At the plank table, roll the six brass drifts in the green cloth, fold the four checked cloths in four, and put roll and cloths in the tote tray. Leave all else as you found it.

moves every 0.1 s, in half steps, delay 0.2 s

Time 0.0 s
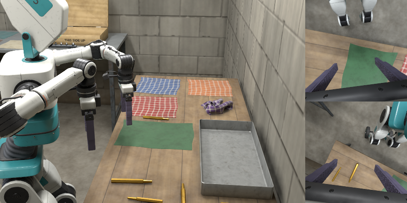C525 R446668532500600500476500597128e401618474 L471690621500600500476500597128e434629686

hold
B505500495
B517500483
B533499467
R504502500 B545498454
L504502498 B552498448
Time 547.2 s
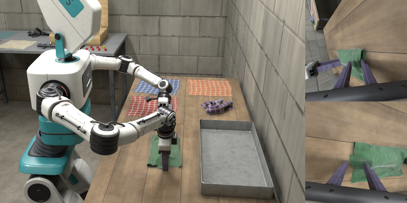C525 R515718570503596527509473596057e465645494 L511714618492561421506579561032e461659721

hold
R500504498500500500487 L500502498510500499496
R500504500502500500500 L500504498520500498500e521464492
R500504500504500500500 L500502496524500497500
R500504502504500500500 L502502498524498497500
R500504504504500500500 L500504498524500499500
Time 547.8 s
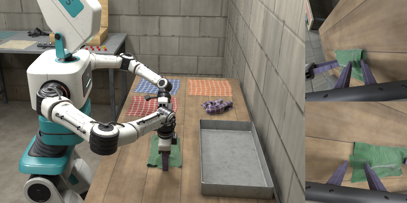C525 R515718570503596528509472596057e465645494 L511714618493569428507573569028e463655720

R500500504504500500500 L500502498524500499500
R500500504506500499500 L500502498524500497500
R500500504 L502502500522500497500
L500502500514500498500
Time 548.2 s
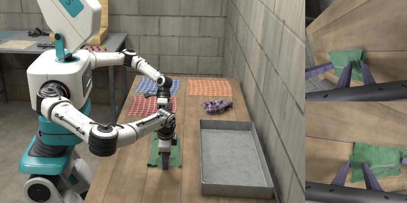C525 R515718570503595531508469595044e464646493 L511715617495581441507559581028e468649716

R500502504502500500500
hold
hold
hold
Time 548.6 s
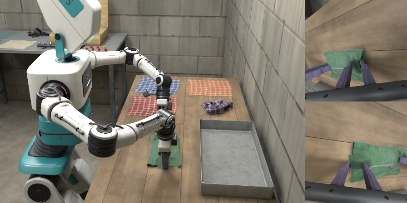C525 R515718571503595532508468594044e464646493 L511715617496586449508552585028e471645713

R500502502504500500490 L500502500502500502500
R500502504508500499500 L500502500504500502500
R501502506508500499500 L500502500504500500500
R501502508508500499500 L500502500504500500500
R503502508508500499497 L500504500506500499500
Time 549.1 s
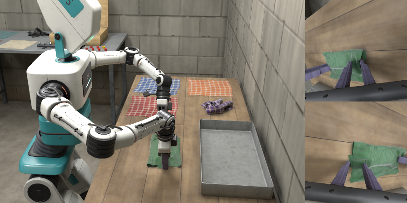C525 R515718571503594535508465593044e463647492 L511715617495587450508550586028e472645712

R502500504508500499500
hold
L500504500
R500502502502500500500
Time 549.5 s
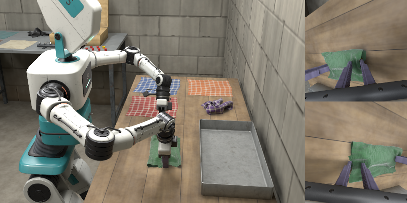C525 R516718572504592540508460591033e462648491 L511715617496588452508548587028e473644711

hold
hold
R500500504498500500490 L500502498504500502490
R501500506 L500500498508500501490
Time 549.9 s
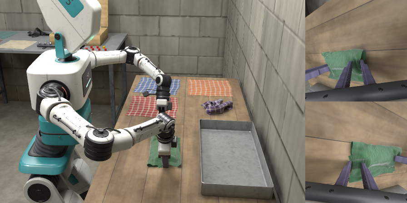C525 R516718572504591541508459591033e461648491 L511715617496588452508548587028e473644711

R501498506498500500500 L500500496508500499490
R500498504 L500498496508500499500
R500498502
hold
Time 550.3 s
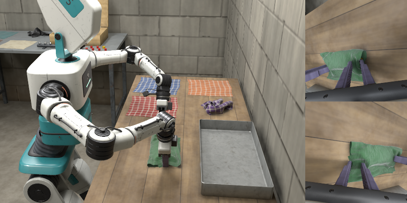C525 R516718573504592539508460591033e462648492 L511715617496590456508544589027e474642709

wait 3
L500502500500500500503
hold
hold
R500500502496500500490 L500502500506500499494
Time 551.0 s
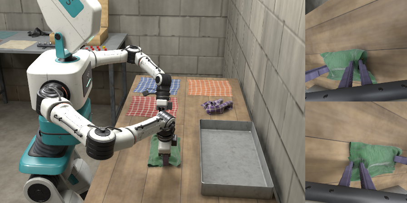C525 R516718573504592539508461592023e462648492 L511714617496591458508542590018e475641708

R500498504492500501500 L500500498510500499500
R501496506490500501500 L500498496512500499500
R502496504490500501500 L500498496510500499500
L500500500506500499500
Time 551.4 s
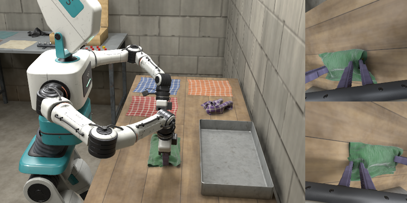C525 R516718574503593537508463593023e464647493 L511714617497592461509539592021e476640707

R500500502
hold
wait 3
R500500502500500500494 L500500498502500502494
R500500502500500500494 L500500496500500502494
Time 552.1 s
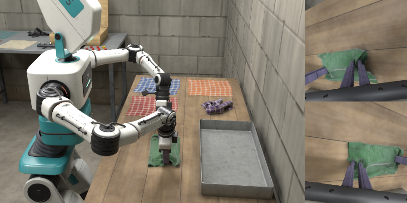C525 R516717574503595532508467594013e466646495 L511714616497594465509535593012e477639705

R500498502500500500494 L500500496500500500494
R500496504 L500498498
R500498504500500500495 L500498496
R500500504500500500495 L500500496
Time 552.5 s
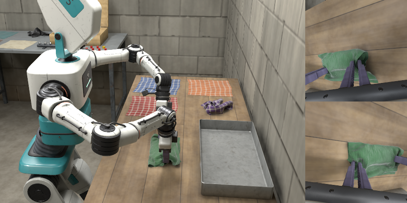C525 R516717575503595532509467594010e466646495 L511713616497594466508534594006e477639704

R500500502500500500495
hold
L500502498500500500495
hold
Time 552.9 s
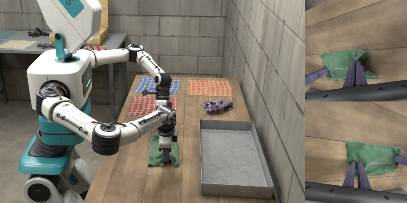C525 R516717575503595532508468594010e466646496 L511713615497594466508534594003e477638703

hold
L500500500
hold
hold
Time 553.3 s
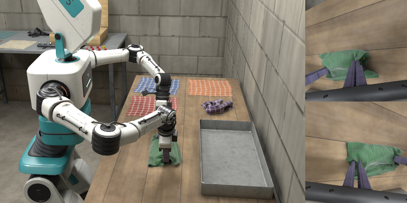C525 R516716575503595532508467594010e466646496 L511713615497594466508534594002e478638703

R498496498 L500496502
R498494498 L500494502
R498492498 L498492502
R498492498 L498492504
R498492498 L498492504
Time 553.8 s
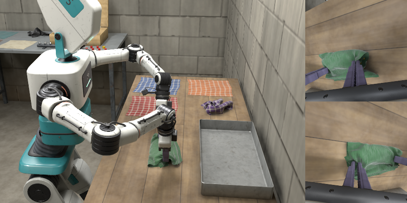C525 R516716575503595532508467594010e466646495 L511712615497594466509534594002e477638704

R498492498 L498494504
R496492498 L498494504
R496494498 L498492504
hold
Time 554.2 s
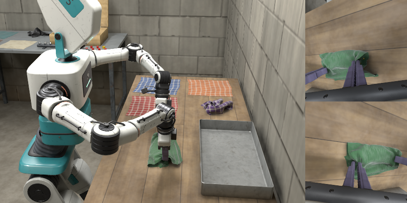C525 R515714575503595532509467594010e466645495 L510711616497594466508534594002e477637705

L500498500
R500500500
hold
hold
R500498504 L501500494
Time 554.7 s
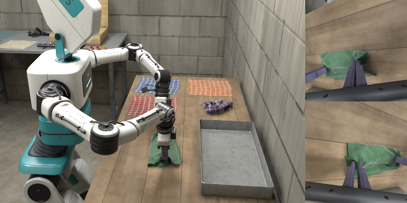C525 R515713574503595532508467594010e465645494 L510710617497594466508534594002e477637705

R501496508502500500500 L501500488
R499496510 L500500486
R499496512502500500500 L503500488
R499498512 L503502488
R499500510 L503504488
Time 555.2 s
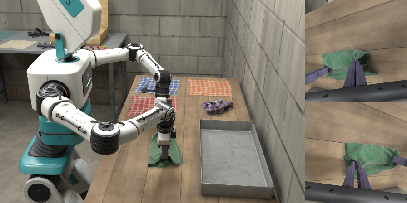C525 R515712576503594533508467594010e466645495 L510710615497594466508534594002e478637703

R499502510 L501504488
R501500510 L501504488
R501500506 L501504492
hold
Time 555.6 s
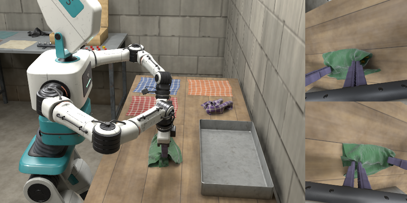C525 R515712578503594534508466594010e467645496 L511710612497594466508534594002e479637701

hold
hold
R500500500500500500513 L500500500500500500514
hold
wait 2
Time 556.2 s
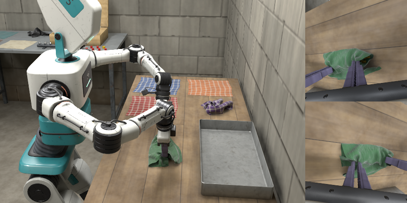C525 R515712579503594534508466594010e467645497 L511711611497594466509534594002e479638700

hold
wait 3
R500492502 L500494498
R500484504 L500486496
R500476498 L500476504e498482502
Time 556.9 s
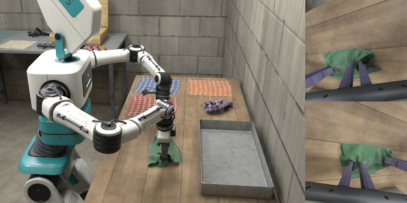C525 R515712579503594534508466594023e467645497 L511711611497594466509534594016e479638700

R501472488e495482493 L504472514500502500500
R502474480500492498500 L504476520500508498500
R502484482498484496500 L504484520502516496500
R502492484497476492500 L504492516503524492500
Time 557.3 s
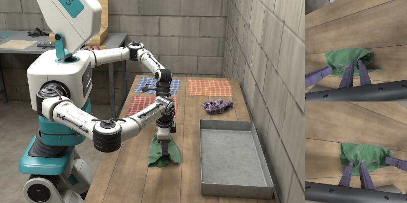C525 R515707578503594534508466594023e467643496 L511706612497594466509534594016e479635701

R503496488495470491500 L505496511503530490500
R501498490495468491500 L503498512503532490500
R501498492495468491500 L503500512503530492500
R501500488495470491500 L503500512503530492500
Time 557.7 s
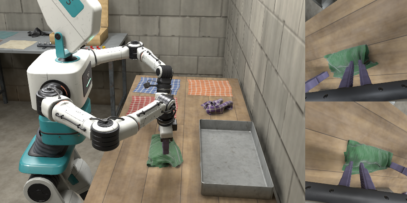C525 R515705575502595532490468594023e466641495 L512704615497595468527532591016e478634702

R503500488495470491500 L501500510505532489500
R501500488495470493500 L501500512505532489500
R501502490495468493500 L503500512503532490500
R501502492495468491500 L505502511503530490500
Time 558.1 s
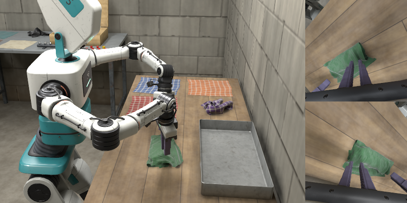C525 R515705573502596529469473591023e466641495 L513704618496596471547528584016e478634702

R501502492495470491500e502490502 L503502510503530492500
R501502492493470491500 L501502508505532491500e502492496
R501502492493468493500 L503502508505532491500
R501502494491468495500 L503502506507530493500
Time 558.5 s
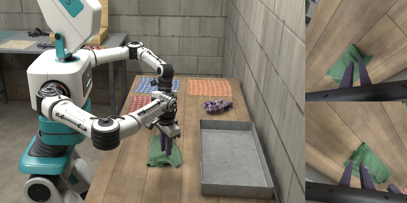C525 R515705570502597526443480580023e466640495 L513704620497597475570520568016e478635703

R502504496492470497500 L501504506509530495500
R502504498490468497500 L502504504509532495500
R500504496490468497500 L502504504509532495500
R502504496490468497500 L500504504509532495500
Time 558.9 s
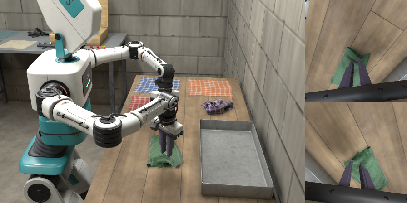C525 R516706569500598520425487565023e468640497 L514705622497598480586513550016e479633700

R502506496490470497500 L500504504509530495500
R500504498492470497500 L502504504509530495500
R500504498492468497500 L502504504510532497500e508490479
R502504498490468497500 L502504502510532497500
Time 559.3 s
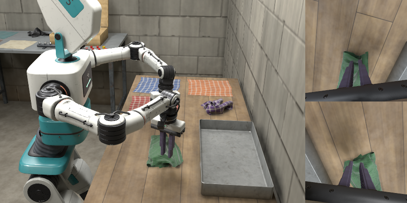C525 R516706568499599513412493548023e471639501 L514705623496599487595507531016e481633696

R502506498490470497500 L500506502507530495500
R500506498490470497500 L500506504507530495500
R500504498492472497500 L500504504507528495500
R500502498496482496500 L502502502506518497500
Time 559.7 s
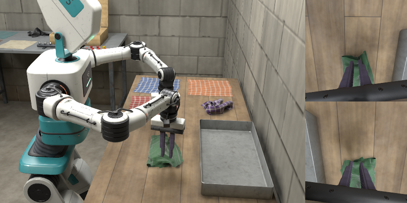C525 R516708568498600505403497523023e473639504 L515707623498600496600502505016e482632693

L500500500
hold
hold
R504508504500500504510 L502510498500500502511
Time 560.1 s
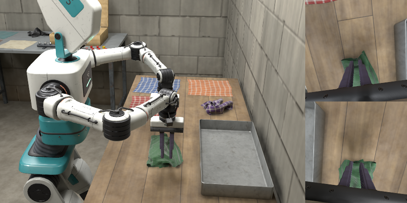C525 R516708567500600500400500509023e474639505 L515707624499600500600501490016e482631691

R505516507501500506500 L504518496501500506500
R505520509501500508500 L505522495501500508500
R505520509501500508500 L504522496501500506500
R503520506501500506500 L502522498500500504500
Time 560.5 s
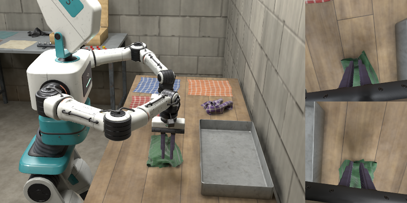C525 R517710568498600501400498509023e475639506 L515709623497600501600503491016e483633690

R502520504 L502522498500500504500
R502520504e505500507 L502524498
R500520502e502504504 L500524498e504508496
R500516502500500500500e502504504 L500518500e502502500
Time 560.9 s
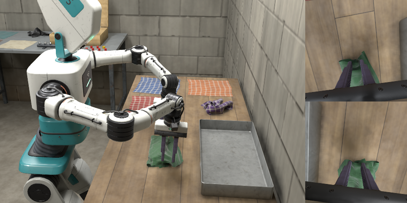C525 R517714569493600501401493509033e476642509 L516713623494600501599506491027e484636687

R500516502e503508506 L502514498e502504500
R500514500e500508502 L500516498e502508500
R500512500 L500512498
L500508500
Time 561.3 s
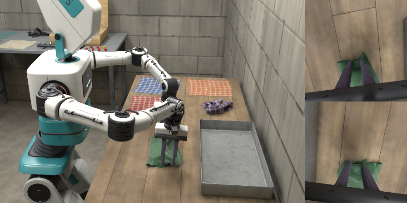C525 R518718570493600501401493509033e477643510 L516718622493600501599507491027e484638686

hold
hold
L498504500
hold
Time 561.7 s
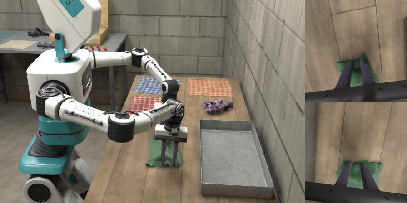C525 R518720570493600501401493509033e477644510 L516719622493600501599507491027e484638686

hold
hold
R500502500 L500502500500500504500
L500502500499500508500
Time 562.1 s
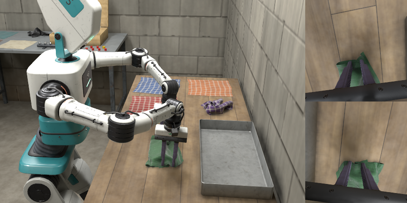C525 R518720570493600501401493509033e477644510 L516720622493600501599507491027e484639686

R500504500 L498502500499500510500
L498502500501500508500
hold
hold
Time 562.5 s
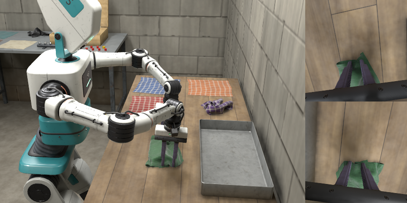C525 R518720570493600501401493509033e477644510 L516720622488599501599512491027e484639684

R498502500500500502490 L498504500500500502492
R496502500 L496504500500500504500
R494502501500500502500
R492502501500500504500 L494504501500500504500
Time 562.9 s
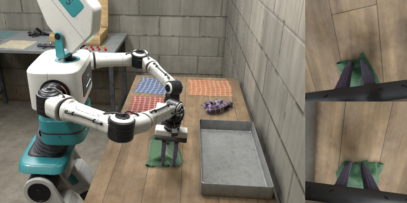C525 R518720570493600501401493509033e477644510 L516720622487599501599513491027e485640683

hold
hold
hold
hold
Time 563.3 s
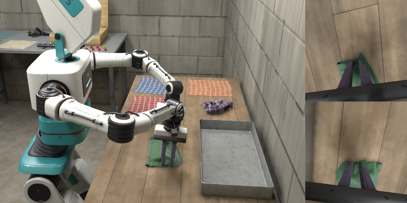C525 R517720570491600501401491509023e477644510 L515720622485599502598515491019e485640683

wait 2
R498502500498500500490 L496504498500500502493
R496502498498500502490 L496504498500500504500
R496502498500500504490 L494504501501500506500
R496502500 L494504501501500506504
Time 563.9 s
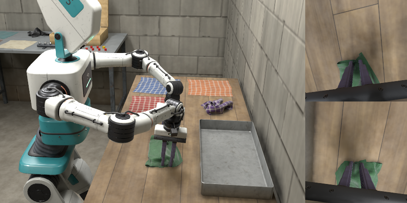C525 R516720570491600501401491509021e477644510 L515720622484599502598516491019e485640683

hold
hold
hold
hold
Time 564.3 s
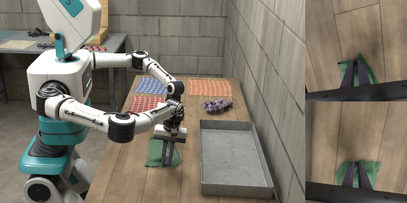C525 R516720570490599501401490509013e477644510 L514720622482598502598519491012e485640682

hold
hold
R498502498500500500494 L496504498500500502494
R496502498500500500494 L496504498500500502494
R496502500500500500494 L494504501498500500493
